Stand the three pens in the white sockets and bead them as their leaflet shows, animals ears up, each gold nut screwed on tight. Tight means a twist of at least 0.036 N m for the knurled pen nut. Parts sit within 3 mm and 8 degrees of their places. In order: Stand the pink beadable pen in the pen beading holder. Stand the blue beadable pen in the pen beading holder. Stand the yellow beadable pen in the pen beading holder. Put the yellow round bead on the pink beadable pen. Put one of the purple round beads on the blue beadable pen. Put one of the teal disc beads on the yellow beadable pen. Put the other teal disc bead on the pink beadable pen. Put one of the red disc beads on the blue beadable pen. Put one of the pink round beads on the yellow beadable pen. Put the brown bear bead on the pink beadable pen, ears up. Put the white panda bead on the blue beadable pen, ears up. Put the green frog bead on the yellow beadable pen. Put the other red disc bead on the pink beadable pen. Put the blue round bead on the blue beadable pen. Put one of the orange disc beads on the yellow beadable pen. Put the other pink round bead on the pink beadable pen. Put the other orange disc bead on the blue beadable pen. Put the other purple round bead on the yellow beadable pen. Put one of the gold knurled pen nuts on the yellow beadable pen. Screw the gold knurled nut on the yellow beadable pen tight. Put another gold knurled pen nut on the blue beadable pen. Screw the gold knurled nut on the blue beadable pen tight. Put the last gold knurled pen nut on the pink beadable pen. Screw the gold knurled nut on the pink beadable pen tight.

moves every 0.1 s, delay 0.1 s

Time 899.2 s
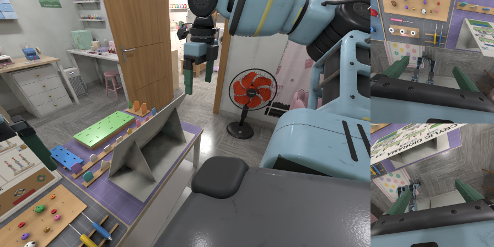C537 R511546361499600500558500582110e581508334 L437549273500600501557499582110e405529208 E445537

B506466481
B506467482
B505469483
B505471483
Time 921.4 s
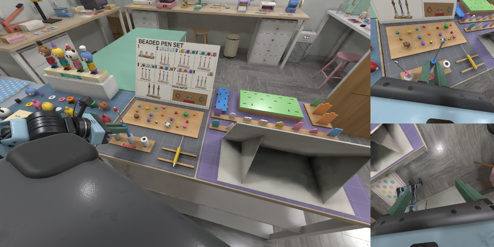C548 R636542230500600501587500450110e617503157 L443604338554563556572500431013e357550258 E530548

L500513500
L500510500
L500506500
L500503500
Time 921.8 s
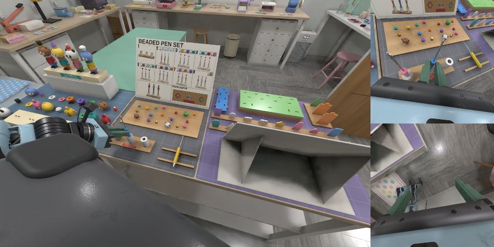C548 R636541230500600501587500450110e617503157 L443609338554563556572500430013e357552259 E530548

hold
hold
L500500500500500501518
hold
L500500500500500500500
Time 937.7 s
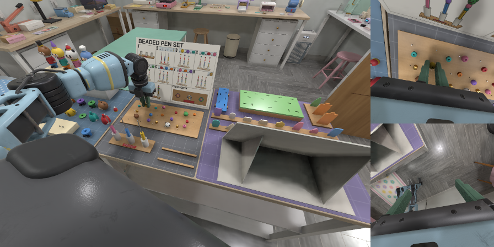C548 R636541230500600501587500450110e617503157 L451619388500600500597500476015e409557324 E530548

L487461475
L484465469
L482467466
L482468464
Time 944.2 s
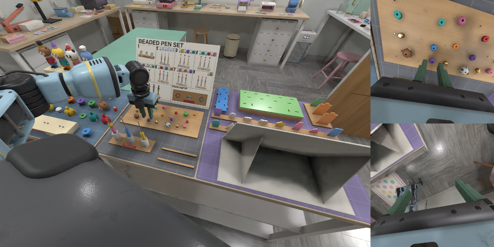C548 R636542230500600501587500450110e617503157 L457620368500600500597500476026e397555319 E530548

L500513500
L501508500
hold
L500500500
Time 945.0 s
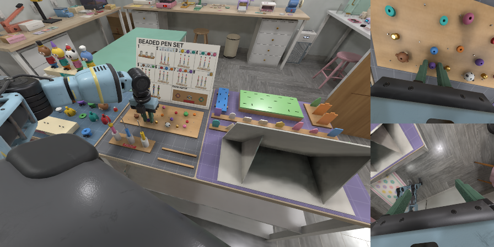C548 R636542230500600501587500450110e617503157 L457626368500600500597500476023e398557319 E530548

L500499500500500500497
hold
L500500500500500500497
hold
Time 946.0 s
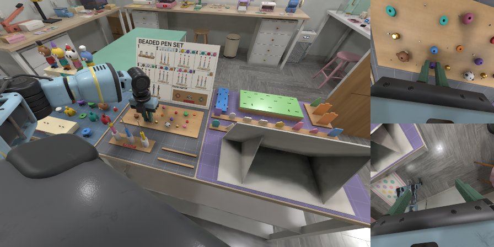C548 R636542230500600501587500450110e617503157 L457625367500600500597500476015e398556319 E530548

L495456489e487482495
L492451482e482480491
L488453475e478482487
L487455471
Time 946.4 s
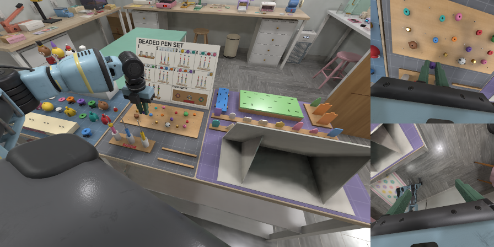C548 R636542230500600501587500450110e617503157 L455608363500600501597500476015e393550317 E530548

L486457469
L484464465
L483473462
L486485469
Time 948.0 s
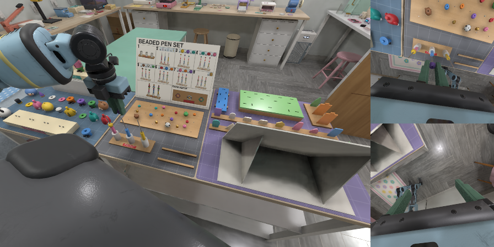C548 R636542230500600501587500450110e617503157 L445586339500600500597500476015e377542303 E530548

L499506496
L500506499
L500506500
L500508500
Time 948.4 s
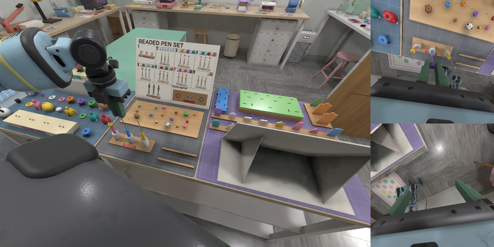C548 R636542230500600501587500450110e617503157 L444588338500600500597500476015e376542303 E530548

L500519499
L500530499
L499535499
L499533499
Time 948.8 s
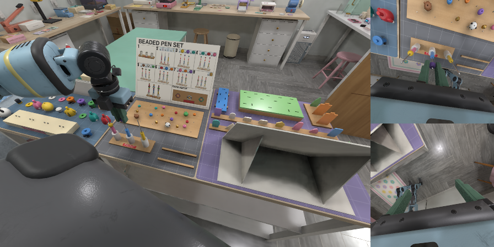C548 R636542230500600501587500450110e617503157 L444596338500600500597500476015e376543302 E530548

L500522500
L500510500
hold
hold
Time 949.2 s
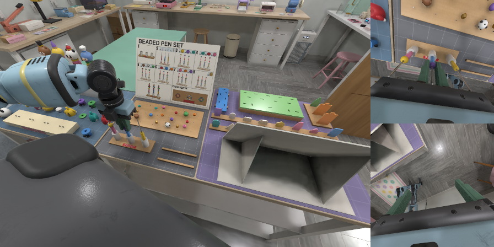C548 R636542230500600501587500450110e617503157 L444606338500600500597500476015e376545302 E530548

L500501500500500500514
hold
hold
hold
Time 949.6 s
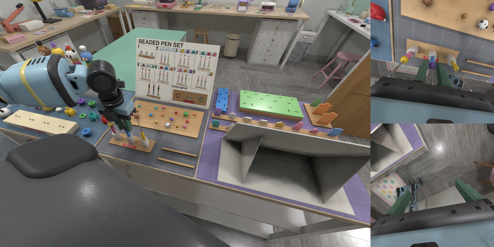C548 R636542230500600501587500450110e617503157 L444606338500600500597500476030e376545302 E530548

L502500503
L504500510
L507501521
L511503533e520504520
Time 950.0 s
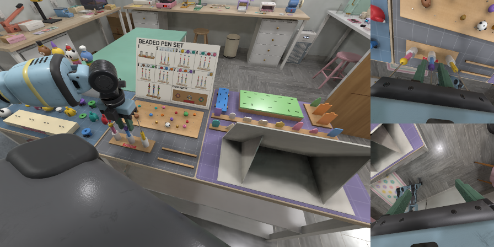C548 R636542230500600501587500450110e617503157 L445606340500600500597500476029e377546303 E530548

L515504542500500500497
L516503547
L516504547500500500497
L516504547
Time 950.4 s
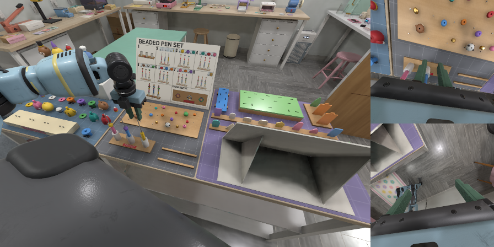C548 R636542230500600501587500450110e617503157 L451607356500600500597500476026e387548313 E530548

L517506547501500500500
L517508547
L515514544e540506519
L513521539e538506515
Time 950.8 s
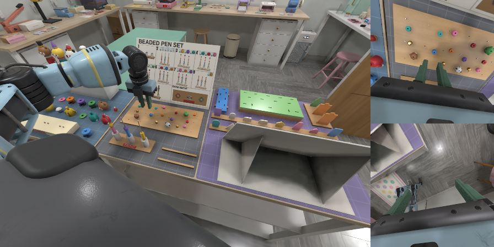C548 R636542230500600501587500450110e617503157 L458610376500600499597500476023e402552322 E530548

L510522530
L506518518
L503512509
L501506504
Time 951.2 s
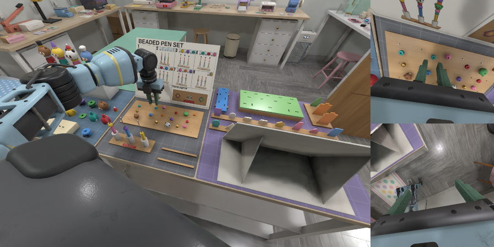C548 R636542230500600501587500450110e617503157 L462618389500600499597500476023e416555327 E530548

L501502502
hold
hold
hold
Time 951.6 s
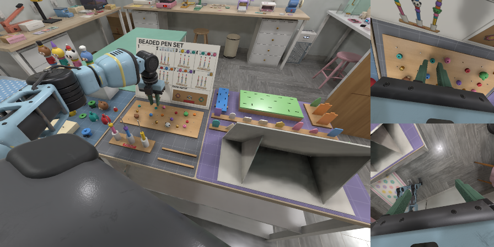C548 R636542230500600501587500450110e617503157 L462620390500600500597500476023e418556328 E530548

L499500500
hold
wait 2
L500504500
L500508499
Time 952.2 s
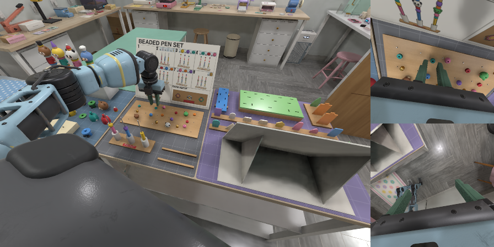C548 R636542230500600501587500450110e617503157 L462620390500600500597500476023e417556328 E530548

L501512499
L501512499
L500511500
L500508500
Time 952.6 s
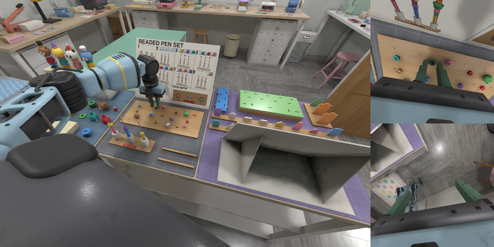C548 R636542230500600501587500450110e617503157 L462624390500600500597500476023e418558327 E530548

L500505500
hold
hold
L500500500500500500497
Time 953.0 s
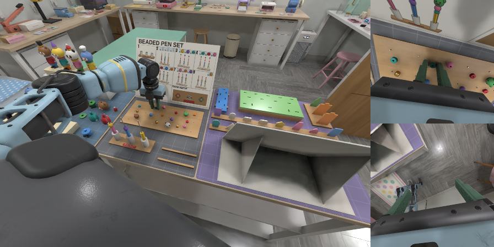C548 R636542230500600501587500450110e617503157 L462626390500600500597500476023e419559327 E530548

hold
hold
L500500500500500500497
hold
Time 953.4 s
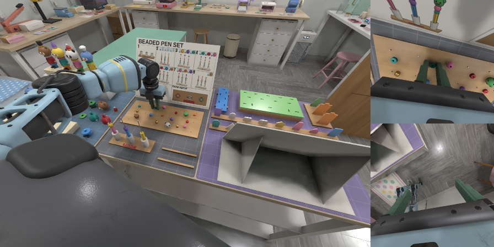C548 R636542230500600501587500450110e617503157 L462626390500600500597500476017e419559327 E530548

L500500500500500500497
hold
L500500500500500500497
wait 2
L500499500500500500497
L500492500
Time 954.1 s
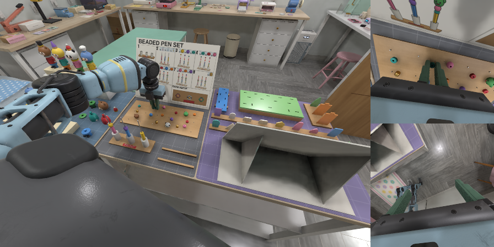C548 R636542230500600501587500450110e617503157 L462626390500600500597500476013e419559327 E530548

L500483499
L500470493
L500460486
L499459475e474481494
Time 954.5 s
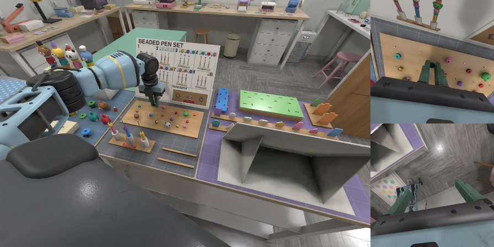C548 R636542230500600501587500450110e617503157 L462619389500600500597500476013e416556327 E530548

L498463466
L498466460
L498468458
L498469458
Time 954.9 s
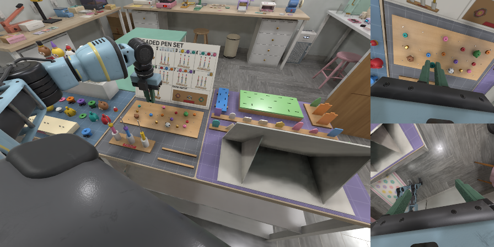C548 R636542230500600501587500450110e617503157 L462603376500600501597500476013e404549323 E530548

L498469457
L498472455
L499477453
L499486451
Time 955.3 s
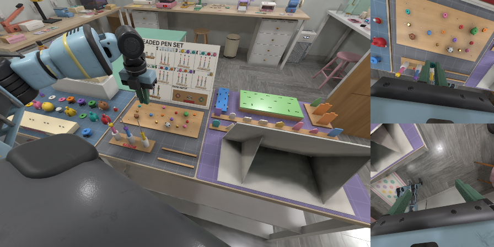C548 R636542230500600501587500450110e617503157 L461590357500600501597500476013e394545318 E530548

L498493453
L498498464e490495492
L499500478
L500501489
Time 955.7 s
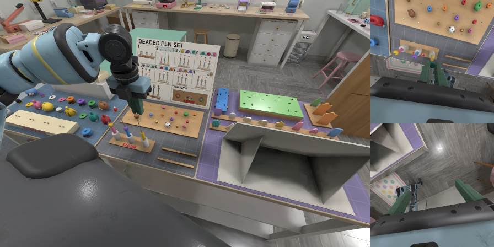C548 R636542230500600501587500450110e617503157 L460586339500600501597500476013e388544314 E530548

L500501495
hold
hold
hold
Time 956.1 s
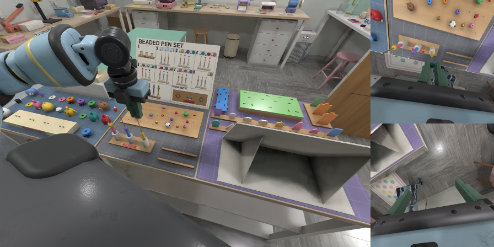C548 R636542230500600501587500450110e617503157 L460586336500600500597500476013e387543313 E530548

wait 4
L499503497
L499505494
L499506496
L499505499
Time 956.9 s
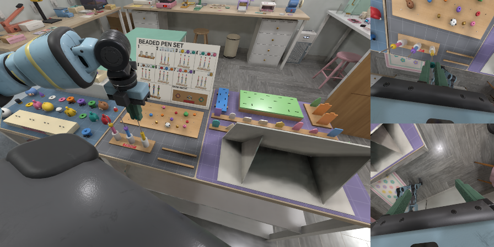C548 R636542230500600501587500450110e617503157 L460587334500600500597500476013e386544313 E530548

L499506500
L500509500
L500519499
L500530499
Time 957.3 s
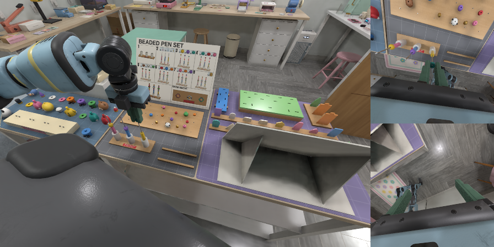C548 R636542230500600501587500450110e617503157 L460591334500600500597500476013e386544312 E530548

L500535499
L500533499
L500522499
L500510500
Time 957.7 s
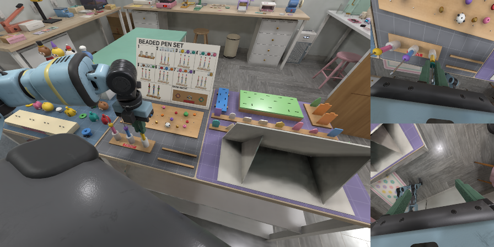C548 R636542230500600501587500450110e617503157 L460605334500600500597500476013e386548312 E530548

hold
hold
L500500500500500500514
hold
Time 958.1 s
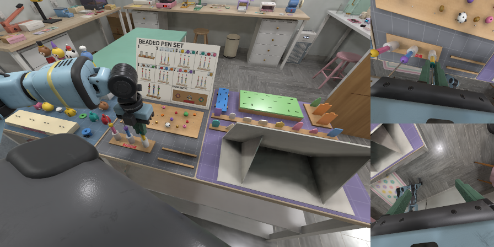C548 R636542230500600501587500450110e617503157 L460606334500600500597500476013e386549312 E530548

hold
hold
L500499501
L502498507
L503496514
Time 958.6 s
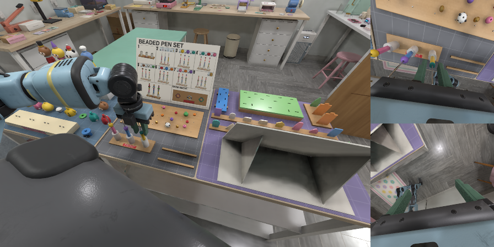C548 R636542230500600501587500450110e617503157 L460606334500600500597500476027e386549312 E530548

L500496527
L496498538500500500497
L489502544e506498505
L484505545e505498504
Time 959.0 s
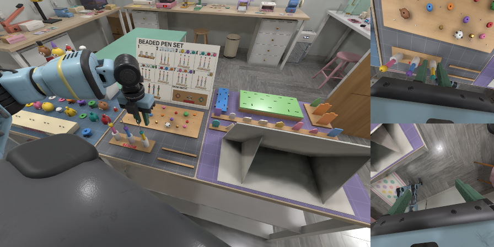C548 R636542230500600501587500450110e617503157 L459605347500600499597500476024e388549314 E530548

L481505545e505500504
L481506545e507501505
L481506545
L481506545
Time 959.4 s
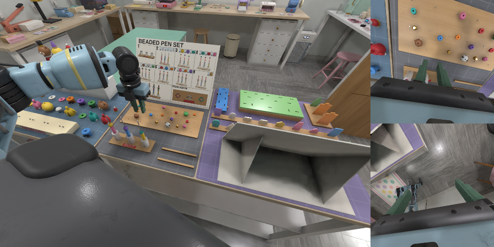C548 R636541230500600501587500450110e617503157 L451607366500600499597500476024e391548316 E530548

L481509545
L482513544
L485520540
L488524533
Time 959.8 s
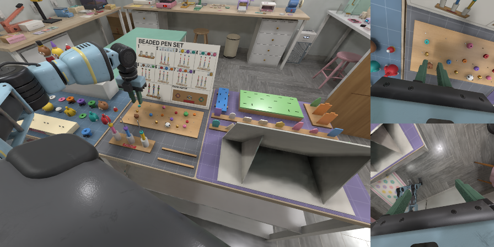C548 R636541230500600501587500450110e617503157 L443611385500600499597499476024e398551320 E530548

L492521522
L495515512
L498508506
L500504502
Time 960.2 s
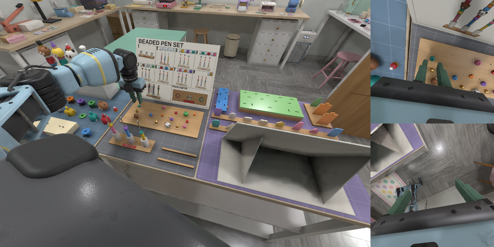C548 R636541230500600501587500450110e617503157 L440619393500600499597500476024e406554324 E530548

L500501501
hold
hold
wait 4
L500507500
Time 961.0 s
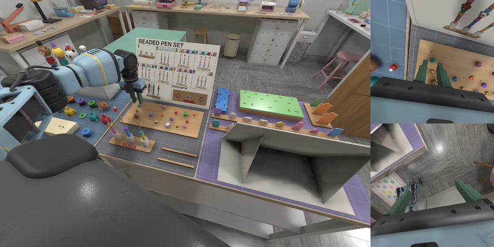C548 R636541230500600501587500450110e617503157 L440620393500600500597500476024e407555324 E530548

L500514501
L501516501
L501513500
L500508500
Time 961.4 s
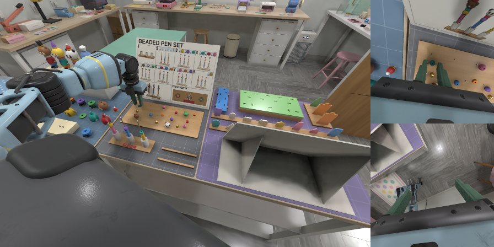C548 R636541230500600501587500450110e617503157 L440624394500600500597500476024e408557324 E530548

hold
hold
L500500500500500500497
hold
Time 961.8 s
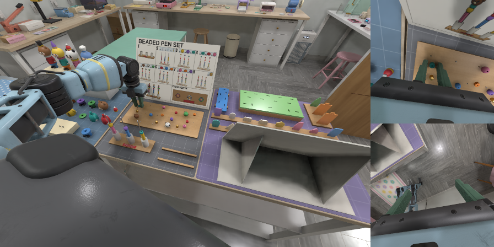C548 R636541230500600501587500450110e617503157 L440626394500600500597500476024e409558324 E530548

hold
L500500500500500500497
hold
L500500500500500500497
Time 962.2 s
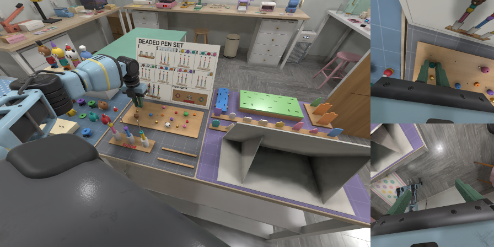C548 R636541230500600501587500450110e617503157 L440626394500600500597500476018e409558324 E530548

hold
L500500500500500500497
hold
L500500500500500500497
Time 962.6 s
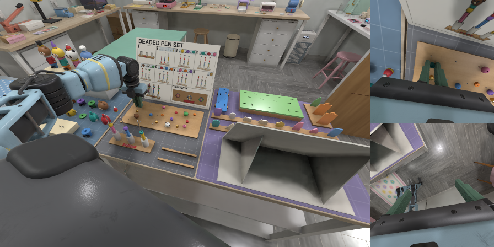C548 R636541230500600501587500450110e617503157 L440626394500600500597500476013e409558324 E530548

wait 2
L500499500
L500493500
L500484499
L499471494e487485497
L497461487e479481494
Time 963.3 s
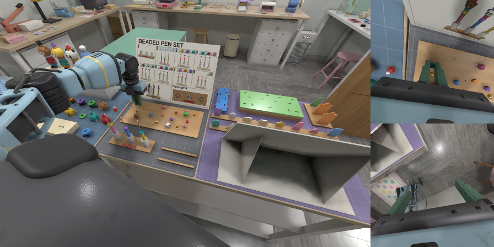C548 R636541230500600501587500450110e617503157 L440621393500600500597500476013e408556324 E530548

L494459477e471481489
L493463468
L492466464
L491468461
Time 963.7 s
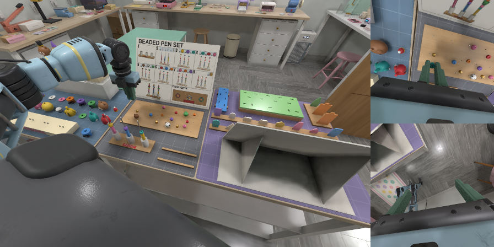C548 R636541230500600501587500450110e617503157 L438605383500600501597500476013e396549319 E530548

L491468460
L491469460
L491472458
L491477456
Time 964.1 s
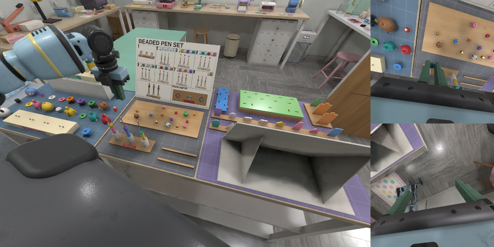C548 R636541230500600501587500450110e617503157 L434591366500600501597500476013e383544310 E530548

L490485455
L490492456
L493497466
L496500479
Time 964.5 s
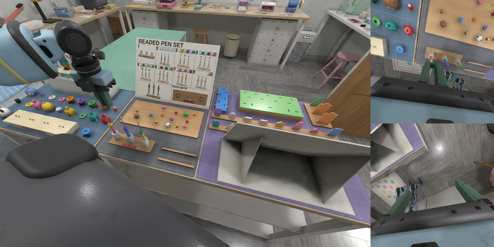C548 R636541230500600501587500450110e617503157 L430586347500600501597500476013e372541298 E530548

L498501490
L499501496
hold
hold
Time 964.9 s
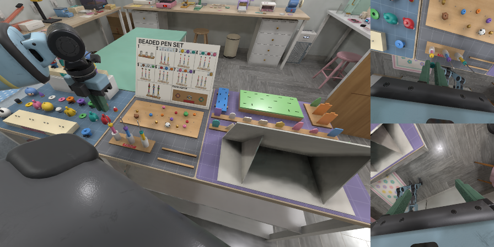C548 R636541230500600501587500450110e617503157 L429586343500600500597500476013e370540294 E530548

hold
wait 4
L499502498
L498505496
L498506497
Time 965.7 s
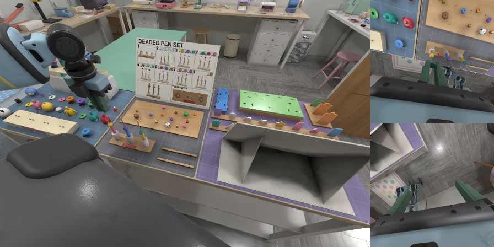C548 R636541230500600501587500450110e617503157 L429586342500600500597500476013e369540294 E530548

L499505499
L500506500
L500508500
L499515500
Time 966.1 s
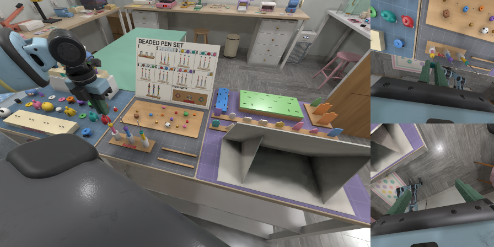C548 R636541230500600501587500450110e617503157 L428589342500600500597500476013e369540293 E530548

L500523500
L500527500
L500526500
L500517500
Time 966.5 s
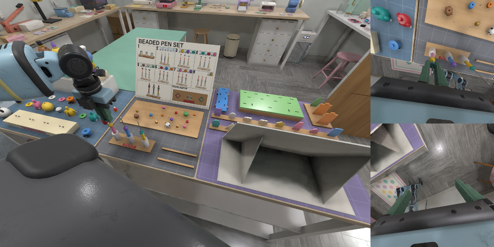C548 R636541230500600501587500450110e617503157 L428599342500600500597500476013e369541293 E530548

L500508500
hold
hold
hold
L500500500500500500514
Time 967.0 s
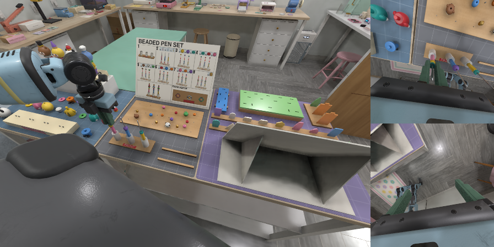C548 R636541230500600501587500450110e617503157 L428602342500600500597500476013e369541293 E530548

hold
hold
hold
L501499504
L503496512
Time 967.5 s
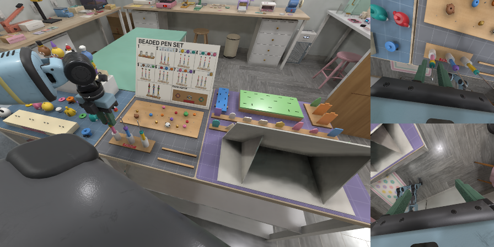C548 R636541230500600501587500450110e617503157 L428602342500600500597500476027e369541293 E530548

L513496521
L527499528
L538503531500500500497e532509538
L545507529e538508539
